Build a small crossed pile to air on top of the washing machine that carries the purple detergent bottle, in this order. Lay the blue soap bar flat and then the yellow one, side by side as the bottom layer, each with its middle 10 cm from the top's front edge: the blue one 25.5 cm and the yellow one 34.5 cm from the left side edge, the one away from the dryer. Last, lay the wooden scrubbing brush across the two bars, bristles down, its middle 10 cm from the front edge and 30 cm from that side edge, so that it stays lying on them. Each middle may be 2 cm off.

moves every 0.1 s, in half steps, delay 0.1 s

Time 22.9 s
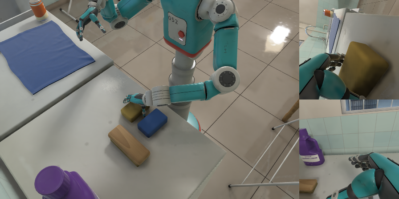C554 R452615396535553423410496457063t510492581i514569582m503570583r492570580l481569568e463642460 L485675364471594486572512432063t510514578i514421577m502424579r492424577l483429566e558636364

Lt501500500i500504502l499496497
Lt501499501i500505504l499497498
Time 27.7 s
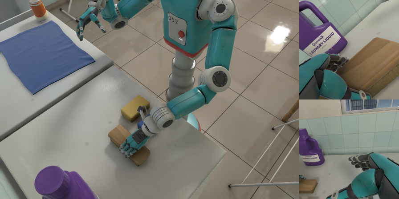C554 R452615396535554423410496457063t510492581i514569582m503570583r492570580l481569568e463642460 L481673325465594506569521570056t510504582i514438582m502439583r492439580l482432567e550636365

Lt502455494i500526497m501514498
hold
L502494504
L502472506
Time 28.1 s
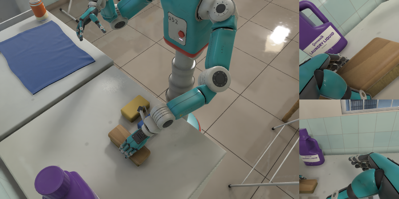C554 R452615396535554423410496457063t510492581i514569582m503570583r492570580l481569568e463642460 L481673325465594506569521570056t510504582i514438582m503439583r492439580l482430567e550636365

L505448512
L515430531e535480483
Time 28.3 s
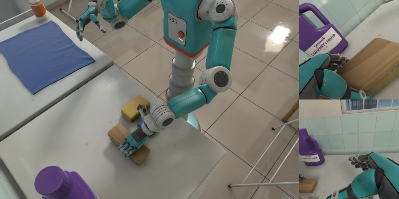C554 R452615396535554423410496457063t510492581i514569582m503570583r492570580l481569568e463642460 L481669326465594506569521570056t510504582i514438582m503439583r492439580l482430567e551636364

L523426554500502500500
L530446576
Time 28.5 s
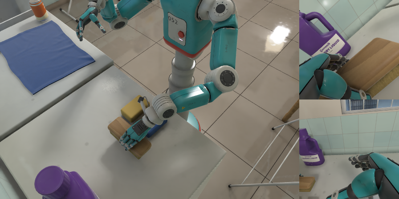C554 R452615396535554423410496457063t510492581i514569582m503570583r492570580l481569568e463642460 L482662330465594506569521570056t510504582i514438582m503439583r492439580l482430567e555634363

L536470589500502500500
L536490595500502500500
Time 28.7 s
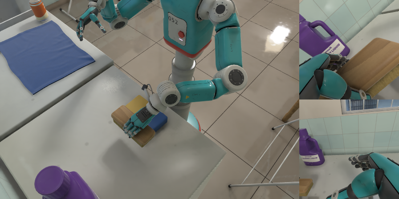C554 R452615396535554423410496457063t510492581i514569582m503570583r492570580l481569568e463642460 L486657338465594506569521569056t510504582i514438582m503439583r492439580l482430567e561633362

L536504591
L528516570
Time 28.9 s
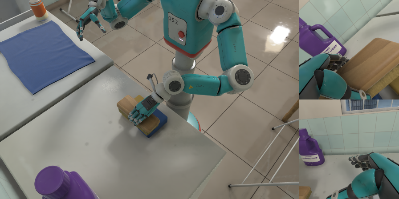C554 R452615396535554423410496457063t510492581i514569582m503570583r492570580l481569568e463642460 L489656348465594506570522569056t510504582i514438582m503439583r492439580l482430567e567634363

L518524547
L508518523t501456494m500515498l500501501
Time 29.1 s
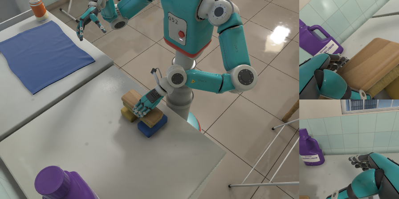C554 R452615396535554423410496457063t510492581i514569582m503570583r492570580l481569568e463642460 L492658354465593506570522569056t510504582i514438582m503439583r492439580l482430567e570635364

L503506510
hold
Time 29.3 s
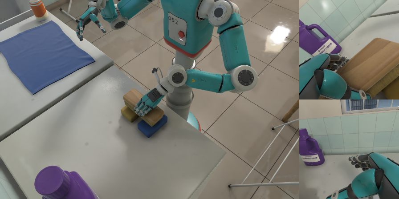C554 R452615396535554423410496457063t510492581i514569582m503570583r492570580l481569568e463642460 L492660356465594506570521569056t510504582i514438582m502439583r492439580l482430567e571637365

Lr501508500l500502501
L502500502
L504508502
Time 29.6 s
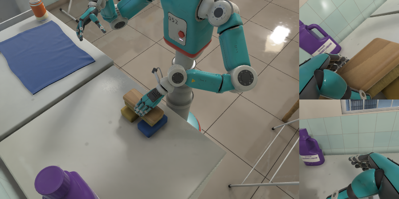C554 R452615396535554423410496457063t510492581i514569582m503570583r492570580l481569568e463642460 L492660356465594506570521568056t510504582i514438582m502439583r492439580l482432568e571637365

L504514502
L504516500i499527496l500499499
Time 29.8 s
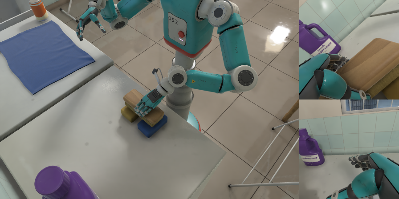C554 R452615396535554423410496457063t510492581i514569582m503570583r492570580l481569568e463642460 L493661356465594506570521568056t510504582i514438582m502439583r492439580l482432568e571637366

L502514500t500466499i499521499m501511499r500506501
Lt500489502i500507501m500504500r500502500l500499500
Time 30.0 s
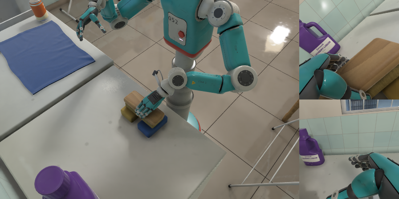C554 R452615396535554423410496457063t510492581i514569582m503570583r492570580l481569568e463642460 L493663356465594506570521568056t510504582i514438582m502439583r492439580l482432567e572638366

Lt500501500i501499500m500499500r500499500
Lt500502499i500497500m500497500r500497500l500498499
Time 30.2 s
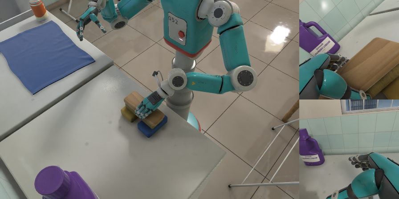C554 R452615396535554423410496457063t510492581i514569582m503570583r492570580l481569568e463642460 L493664356465594506570521568058t510505582i514437582m502438583r492438580l482431567e572638366

Lt500503499i500496500m500495500r500495500l500497498
Lt500510495i500486495m500486496r500485496l499490492
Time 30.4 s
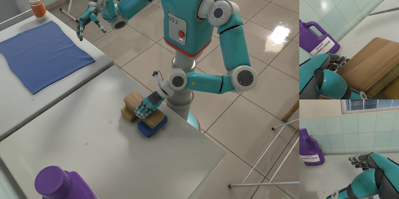C554 R452615396535554423410496457063t510492581i514569582m503570583r492570580l481569568e463642460 L493664356465594506570521568063t510507581i514434582m502436583r492436580l482430567e572638366

Lt500512493i500487494m500488496r500488496l499493494
Lt500507496i500493497l500498498
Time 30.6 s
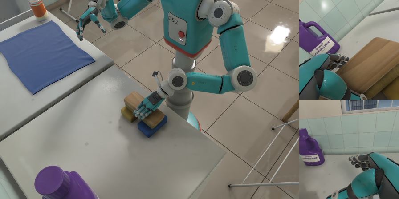C554 R452615396535554423410496457063t510492581i514569582m503570583r492570580l481569568e463642460 L493664356465594506570521568063t510513579i514426580m502428581r492427579l481424562e572638366

Lt501500500i500500499l500502502
Lt501497502i500502501
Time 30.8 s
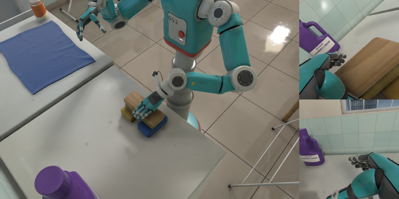C554 R452615396535554423410496457063t510492581i514569582m503570583r492570580l481569568e463642460 L493664356465594506570521568063t510518576i514422577m502423579r492423577l481424562e572638366

hold
hold
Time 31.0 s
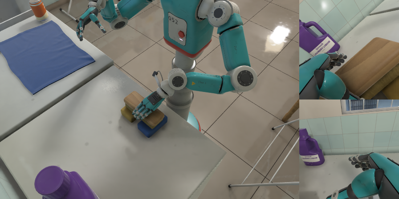C554 R452615396535554423410496457063t510492581i514569582m503570583r492570580l481569568e463642460 L493664356465594506570521568063t511515578i514423578m502423579r492423576l481425563e572638366

Lt499499500
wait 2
L506474501
L512446501
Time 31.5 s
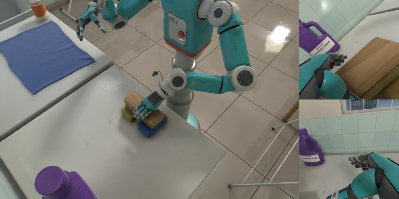C554 R452615396535554423410496457063t510492581i514569582m503570583r492570580l481569568e463642460 L493664356465594506570521568063t510514578i514423578m502423579r492423576l481425563e572638366

L520422498498500502500
L528410496495500506500
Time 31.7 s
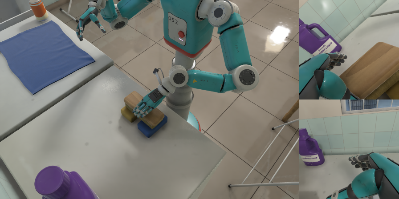C554 R452615396535554423410496457063t510492581i514569582m503570583r492570580l481569568e463642460 L494659355465594506570521569063t510514578i514424578m502423579r492423576l481425563e573636365

L536408495491500511500
L540412495489500515500
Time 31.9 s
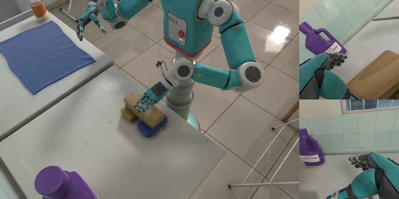C554 R452615396535553423410496457063t510492581i514569582m503570583r492570580l481569568e463642460 L496649355463593505569524568063t510514578i514424578m502423579r492423576l481425563e575631363

L536428495491500513500
L526450496493500509500
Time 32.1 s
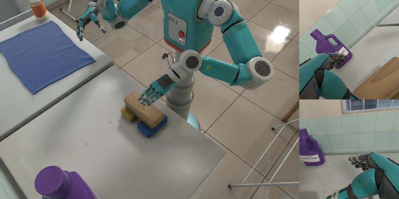C554 R452615396535553423410496457063t510492581i514569582m503570583r492570580l481569568e463642460 L500639354458591501568530567063t510514578i514424578m502423579r492423576l481425563e580626363

L514474499
L506490501
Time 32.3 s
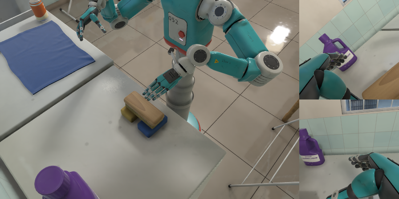C554 R452615396535554423410496457063t510492581i514569582m503570583r492570580l481569568e463642460 L503634353455590499567534566063t510514578i514424578m502423579r492423576l481425563e583622363

L502498502
hold
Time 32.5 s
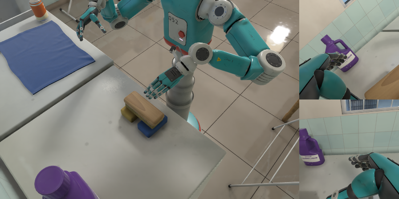C554 R452615396535554423410496457063t510492581i514569582m503570583r492570580l481569568e463642460 L504633353455589498566535566063t510514578i514424578m502423579r492423576l481425563e584621363

hold
hold
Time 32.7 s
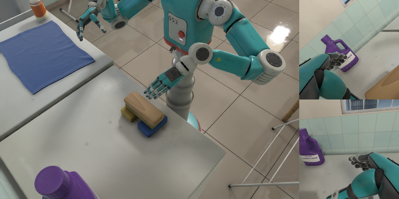C554 R452615396535554423410496457063t510492581i514569582m503570583r492570580l481569568e463642460 L504633353455589498566535566063t510514578i514424578m502423579r492423576l481425563e584621363

hold
hold
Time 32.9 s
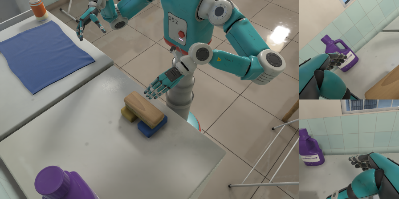C554 R452615396535554423410496457063t510492581i514569582m503570583r492570580l481569568e463642460 L504633353455589498567535566063t510514578i514424578m502423579r492423576l481425563e584621363

hold
hold
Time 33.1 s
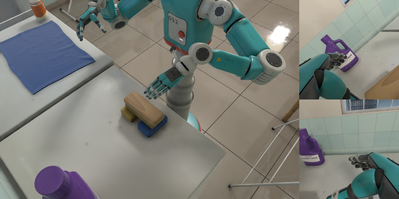C554 R452615396535554423410496457063t510492581i514569582m503570583r492570580l481569568e463642460 L504633353455589498567535566063t510514578i514424578m502423579r492423576l481425563e584621363

hold
hold
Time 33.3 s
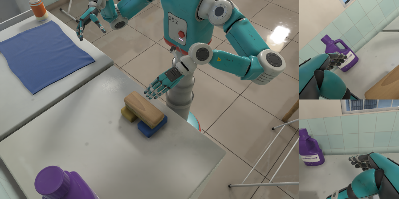C554 R452615396535554423410496457063t510492581i514569582m503570583r492570580l481569568e463642460 L504633353455589498567535566063t510514578i514424578m502423579r492423576l481425563e584621363

done
